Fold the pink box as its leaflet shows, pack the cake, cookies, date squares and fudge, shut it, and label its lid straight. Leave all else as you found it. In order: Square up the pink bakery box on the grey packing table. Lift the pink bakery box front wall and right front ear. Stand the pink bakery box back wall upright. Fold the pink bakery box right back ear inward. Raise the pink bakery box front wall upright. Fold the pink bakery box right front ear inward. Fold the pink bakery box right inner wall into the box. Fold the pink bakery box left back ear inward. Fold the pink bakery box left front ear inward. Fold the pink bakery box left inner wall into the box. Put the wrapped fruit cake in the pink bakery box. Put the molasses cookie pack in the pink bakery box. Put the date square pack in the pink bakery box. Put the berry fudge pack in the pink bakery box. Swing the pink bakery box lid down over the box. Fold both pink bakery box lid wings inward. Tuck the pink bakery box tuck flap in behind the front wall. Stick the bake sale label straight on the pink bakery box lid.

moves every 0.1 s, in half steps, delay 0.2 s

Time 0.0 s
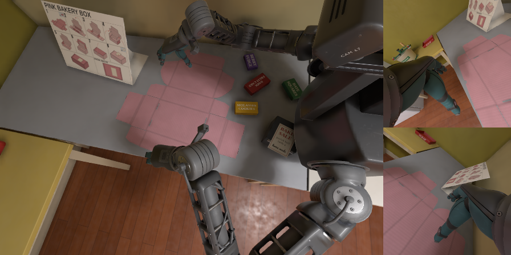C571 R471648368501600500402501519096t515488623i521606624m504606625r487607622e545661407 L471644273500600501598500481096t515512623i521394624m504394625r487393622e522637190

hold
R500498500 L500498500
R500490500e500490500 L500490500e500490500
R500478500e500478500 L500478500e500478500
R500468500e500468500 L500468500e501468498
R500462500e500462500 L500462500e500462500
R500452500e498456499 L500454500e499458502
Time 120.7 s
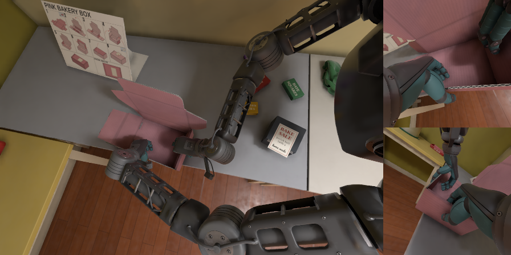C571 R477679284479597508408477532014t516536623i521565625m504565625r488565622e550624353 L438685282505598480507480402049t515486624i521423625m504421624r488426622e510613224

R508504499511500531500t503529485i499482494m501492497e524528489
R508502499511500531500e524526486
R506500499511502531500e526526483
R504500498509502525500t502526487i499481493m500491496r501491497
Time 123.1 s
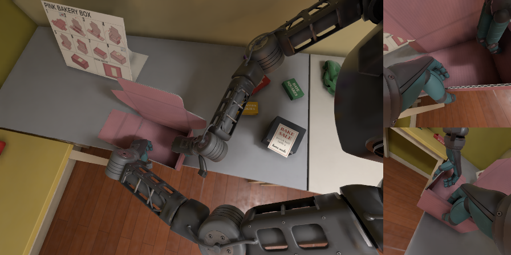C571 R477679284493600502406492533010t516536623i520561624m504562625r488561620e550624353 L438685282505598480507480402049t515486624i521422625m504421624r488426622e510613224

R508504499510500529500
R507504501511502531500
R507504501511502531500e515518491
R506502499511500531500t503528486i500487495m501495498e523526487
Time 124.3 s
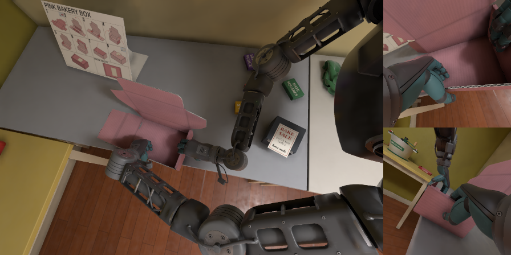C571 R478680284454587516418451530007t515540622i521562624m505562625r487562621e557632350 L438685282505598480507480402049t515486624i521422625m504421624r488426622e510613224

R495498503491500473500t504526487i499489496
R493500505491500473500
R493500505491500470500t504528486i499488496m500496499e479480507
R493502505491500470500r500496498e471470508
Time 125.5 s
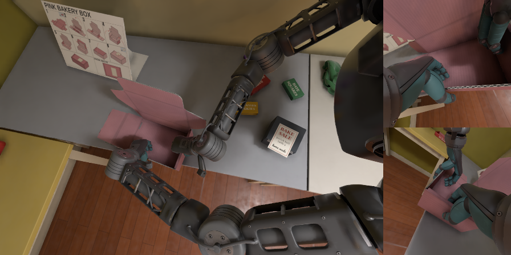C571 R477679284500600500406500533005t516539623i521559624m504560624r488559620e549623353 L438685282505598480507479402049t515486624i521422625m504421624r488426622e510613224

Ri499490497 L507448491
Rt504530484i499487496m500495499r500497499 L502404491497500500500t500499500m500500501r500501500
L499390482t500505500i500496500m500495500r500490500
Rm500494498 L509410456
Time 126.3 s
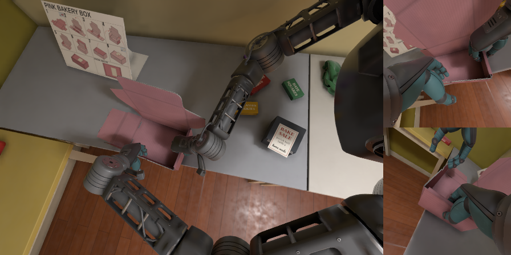C571 R477680284500600500405500531004t516541622i522560625m504560625r488559620e549624355 L442659269504597478509478403059t515490624i521417625m504416625r488416622e513603206

R523506559501464498500i498485494e506504596 L534502547511474509500
R520504552500464497500e511500590 L533500542510474510500
R518506555500464497500i499483494 L533498542510474510500
R514506557501462498500 L535500546511476509500
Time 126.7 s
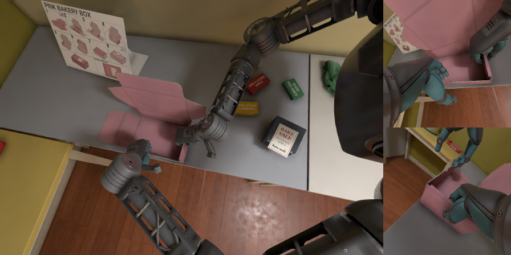C571 R481680295499600500400499505003t517543622i520562625m504560625r488558619e550624374 L449659278501599485528486405059t515490624i521416625m504416625r488416622e518604199

R511506557501462498500 L534502544511476509500
R508506542500474497500i499481493 L524500534509482507500
R503504522500488497500t501526485i499480492r500501501 L510500516505492504500
R502504504
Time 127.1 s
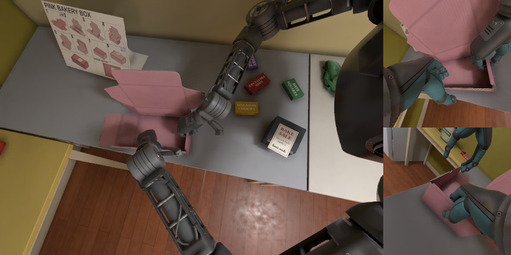C571 R483680306499600500402499481003t519544622i521563626m504560625r488557619e553622390 L455659287496600493544495411059t515490624i521416625m504416625r488416622e521605196

hold
hold
Rt500526485r500499500
hold
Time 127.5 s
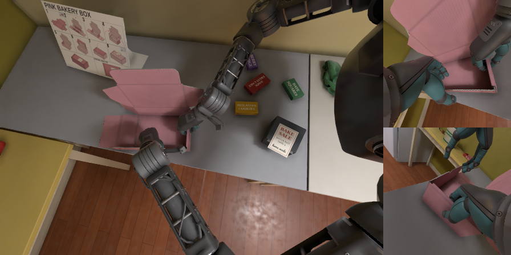C571 R483680307500600500402500479003t519543622i522563626m504560625r488558620e553622390 L455659287496600493545496411059t515490624i521416625m504416625r488416622e521605196

L500500500
hold
Rt499526486r500499500
L500500500
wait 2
Re516526490
Re533552480
R501504498e542560472 L501500498
R501502498e543558465
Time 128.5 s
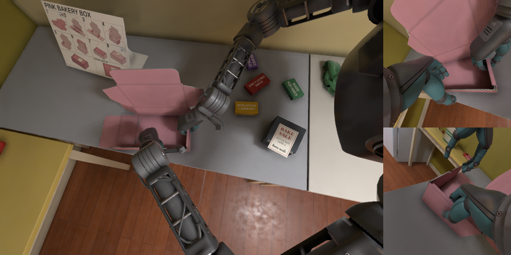C571 R483680307500600500402500479003t518543622i522563626m504560625r488557620e555624390 L455658287496600493545496411059t515490624i521416625m504416625r488416622e521605196

Rt498526486r500499500e544554461
Re545550456
Re544546454
Re544542448
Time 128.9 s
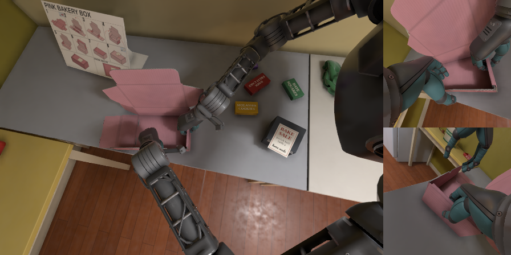C571 R483680307500600500402500479003t518543622i522563626m504560625r488557620e564636383 L455658287496600493545496411059t515490624i521416625m504416625r488416622e521605196

R500500500502500501500e543538442
Re538530446
hold
hold
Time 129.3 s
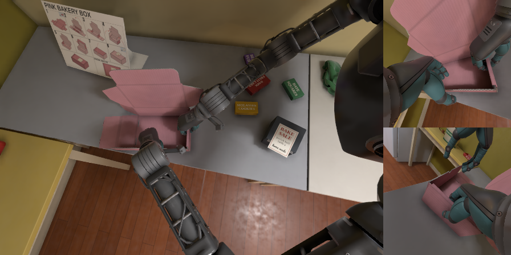C571 R483680307500600500402500479003t518543622i522563626m504560625r488556620e576647369 L455658287496600493545496411059t515490624i521416625m504416625r488416622e521605196

Rt497526486r500498500
hold
hold
R501502521498484499500r500497499 L514500518503488505500
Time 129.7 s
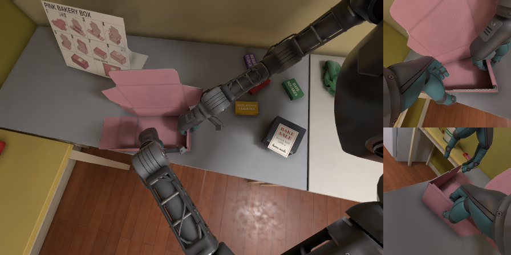C571 R483680307500600500402500479003t517543622i522563625m504560625r488556621e576648369 L455658287496600493545496411059t515490624i521416625m504416625r488416622e521605196

R499502543501468498500 L527500537508478509500
R498502557501464498500 L537502547510476510500
R497504552500464500500 L534500544510476510500
R496504550500462500500 L534500544510474510500
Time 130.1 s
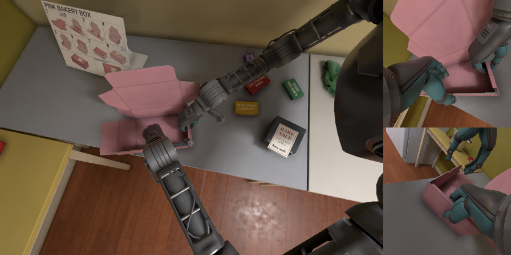C571 R483680313500600501406500465003t517543622i522562625m504559625r488556621e576647374 L459658292492600496554501416059t515490624i521416625m504416625r488416622e522606196

R495504552501462498500 L535500546511474509500
R490504551501464498500 L535498546511476509500
R487504548501464498500 L534498544510476510500
R484504546501462498500 L534500544510474510500e502536532
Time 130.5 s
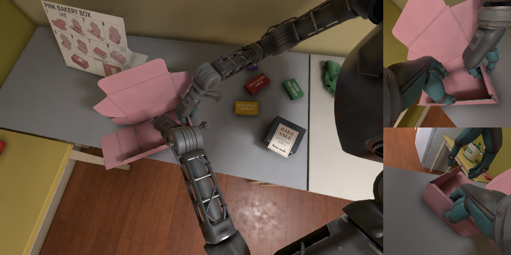C571 R482680323499600500419500441003t517543622i522562625m504559625r487556621e575644386 L466658302486599502569511428059t515490624i521416625m504416625r488416622e523612198

R484504546501462498500t496526486r501497499 L534500544510474510500
R481506544501464498500 L534500544510476510500
R481506541501464498500 L535502546510476510500
R479506539501464498500 L535500546510474510500
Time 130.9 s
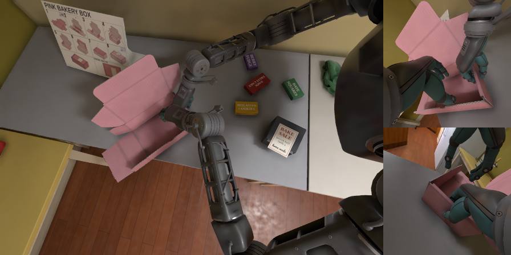C571 R478680333499600500438500421003t517543622i522562625m504559625r488556621e571638393 L473658312478597506580522444059t515490624i521416625m504416625r488416622e524620204

R476506537501462498500 L534498544510474510500
R474506533501462498500 L534500544510476510500
R472506529501462498500 L534500544510476510500e509536563
R470506525504464498500 L535500546510474510500
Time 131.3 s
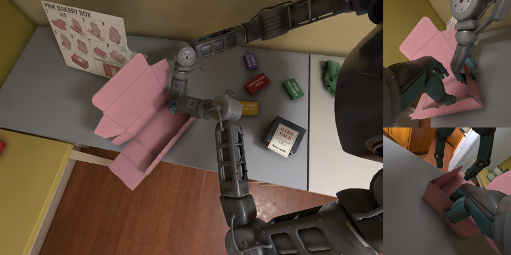C571 R473679341499600499462499408003t517543622i522563625m504559625r488555621e564632394 L480657322469595508587532462059t515490624i521416625m504416625r488416622e527631216

R473506522503466500500 L531498542508476509500
R484506513501478498500 L520500526505486507500
L508502509
R501506498503498500500 L501502498
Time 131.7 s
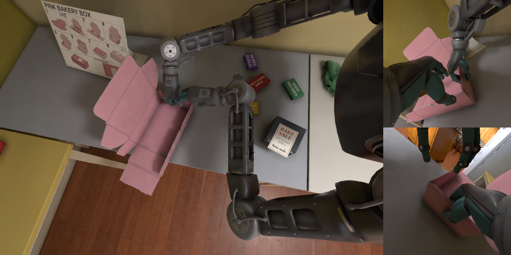C571 R467679345499600499486499401003t517543622i522563625m504559625r488555621e554624389 L487657331461592509590540481059t515490624i521416625m504416625r488416622e529639230

Rt495526486m501496499r500497498
B499500500
B491499501
R503506500 B477498502
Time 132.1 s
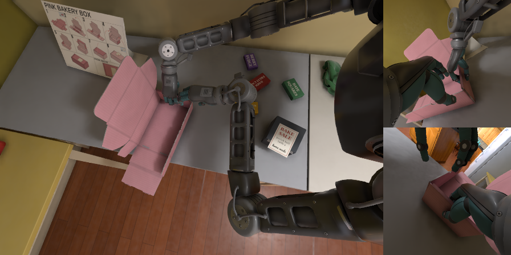C571 R467679346499600500487500401003t517543622i522562625m505559625r488555620e553623387 L487657331460591508590540481059t515490624i521416625m504416625r488416622e530639231

B462497502
B451496503
B446496504
B446496504
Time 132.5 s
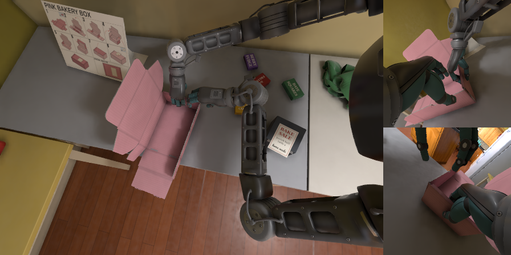C571 R480679342499600500488500401003t516542622i522562625m505560625r488556620e566623384 L501657328460592508590540482059t515490624i521416625m504416625r488416622e545639228

B453496503
B465497502
B480499501
hold
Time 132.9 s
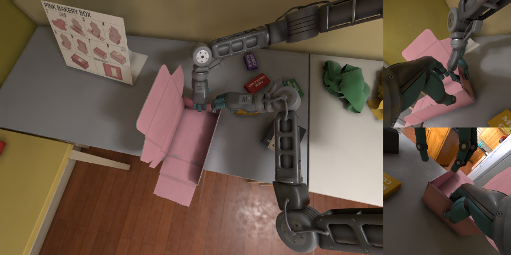C571 R499679337499600500489500401003t516542622i522562625m505560625r488556620e582623380 L520658323461592508590540483059t515490624i521416625m504416625r488416622e562639224

hold
hold
hold
hold
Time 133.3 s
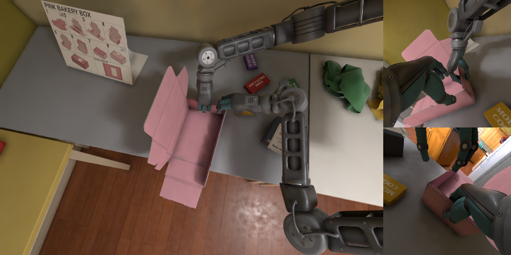C571 R502679336499600500489500401003t516542622i522562625m505560625r488556620e588623379 L523657322460591508590540483059t515490624i521416625m504416625r488416622e567639223

hold
R502500501500494500500
R503500502500490500500
R504500501500488500500
R504500501501488498500
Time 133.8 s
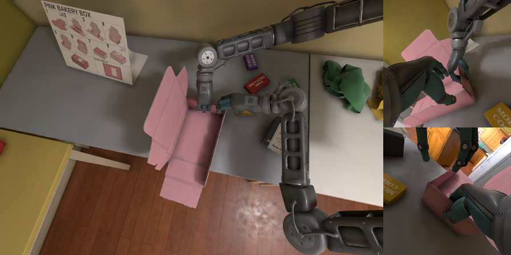C571 R502679336499600499492499400003t516542622i522562625m505560625r488556620e587622379 L523657322460591508590540483059t515490624i521416625m504416625r488416622e567639223

R504500501501486498500
R503500502500486500500
hold
hold
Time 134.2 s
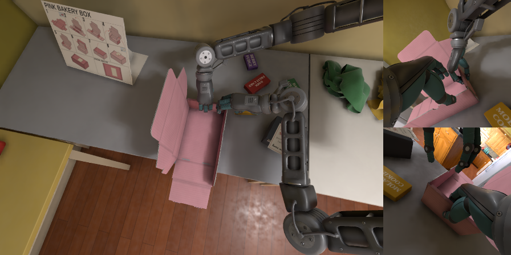C571 R503679336500600499500499400003t516542622i522562625m505560625r488556620e585621377 L523657322460591508590540483059t515490624i521416625m504416625r488416622e567639223

hold
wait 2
R497500500
hold
hold
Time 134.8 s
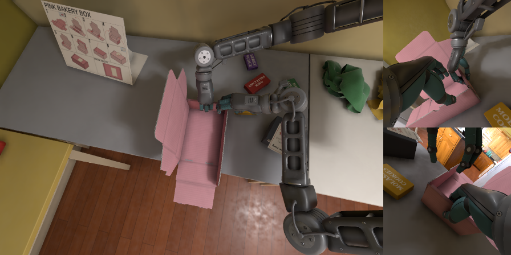C571 R503679336500600499503499400003t516542622i522562625m505560625r488556620e585621377 L523657322460591508590540483059t515490624i521416625m504416625r488416622e567639223

hold
Rt494523488i498483494m500497499r501496498 L504514514500498500500
Rt493517492i498487496m500499499 L509530527500496500500
Rt493512494i499490497m499500500r501497499 L513536536500496500500
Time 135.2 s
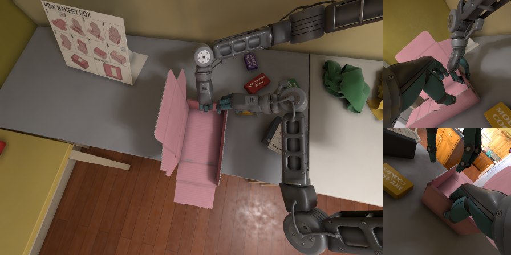C571 R503679337500600499503499400003t516542622i522562625m505560625r488556620e585620377 L523658322460591508590540483059t515490624i521416625m504416625r488416622e567639223

Rt495509496i500491498r500498499 L509532530
Rt496507497i500493498r500499500 L505520519502498501500
Rt497506498
Rt497505498i500494498 L500500500500500500500
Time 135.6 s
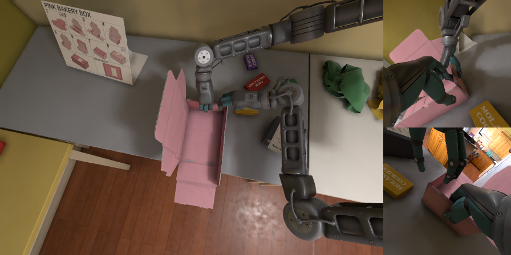C571 R503679337500600499503499400005t514541623i520562626m504561626r488557620e585620377 L525665329460591507590541485059t515490624i521416625m504416625r488416622e570643230

Ri500495499m501500500r500499500
Rt498508497i500494499 L500500500
Rt500518492i500488496m500497498r500498499 L499506502
Rt502528486i500482493m500493497r501496498 L499512502500498500500
L500516503
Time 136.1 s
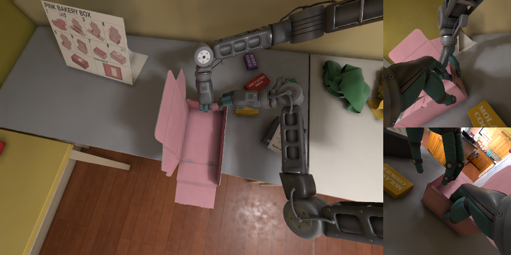C571 R503679337500600499503499400006t514540623i520562626m505561626r488557621e585620377 L525665329460591507590541485059t515490624i521416625m504416625r488416622e570643230

Rt502528486i500482493 L500516503500498500500
R500500500r500497499 L499510502
hold
Ri500481493
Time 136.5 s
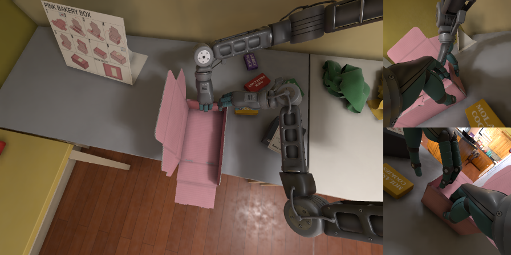C571 R503679337500600499503499400004t515542623i520561626m504560625r488557620e585620377 L525668329460591506590541487059t515490624i521416625m504416625r488416622e571643231

hold
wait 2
Rt500521490i498484494m500496499 L500508500
Rt499517492i498487495m500498499r500498499 L500516497
Rt499514494i499489496 L501518496
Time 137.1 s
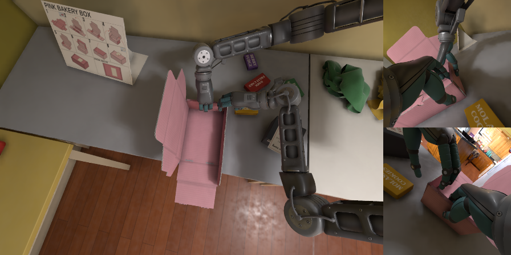C571 R503679337500600499503499400004t516542623i522561626m504560625r488557621e585620377 L525669330460591506590541487059t515490624i521416625m504416625r488416622e571643231

Rt499511495i500491497m500499499 L499516494e497498495
Rt499510496i500492498m500499500r500499499
Rt499509497
Rt499508497i500493498m500500501r500499500 Li500501500
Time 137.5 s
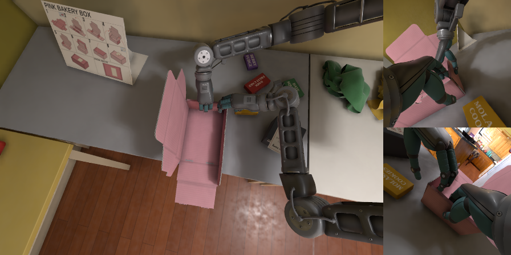C571 R503679337500600499503499400005t515541623i521562626m504560625r488557621e585620377 L525672329460591506590541487059t515490624i521415625m504416625r488416622e571644230

Rr501500500
Rt499507497i500494498 Li500502500
Rm500500499r500499500
Rr499500500
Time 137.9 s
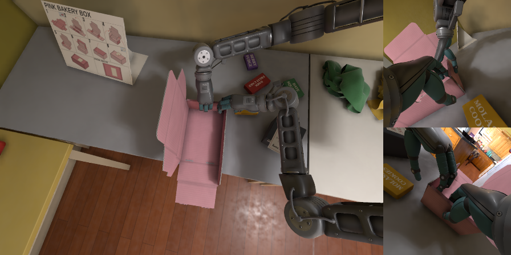C571 R503679337500600499503499400006t515541623i521562626m504561626r488557621e585620377 L525672329460591506590541487059t515490624i521416625m504416625r488416622e571643230

L500500503i500501501
Rt499507498m500497499r500499500
Rt500507498m500497499r500501500
Ri500495499
Rr500500501
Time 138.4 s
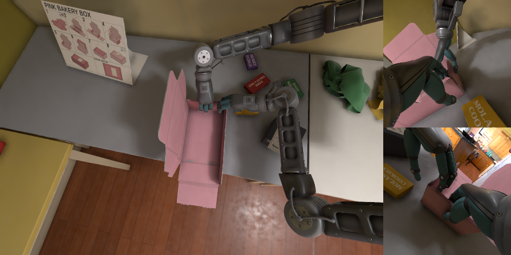C571 R503679337500600499503499400006t515540623i521562626m504560625r488558621e585620377 L525672329460591506590541487059t515490624i521417626m504416625r488416622e571643231

L500494500i501500499
L500482503
Rr500498499 L501474506i501499499
L501472508i500499500
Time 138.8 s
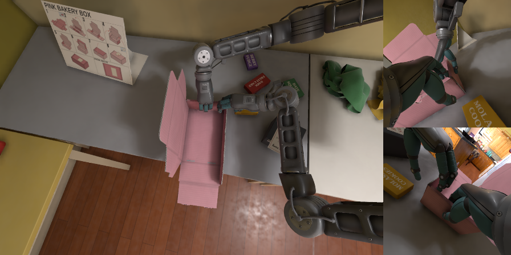C571 R503679337500600499503499400006t515540623i521562626m504560625r488558622e585620377 L525671329460591506590541487058t515490624i521418626m504416625r488416622e571643231

L501478506
hold
L500498500
hold
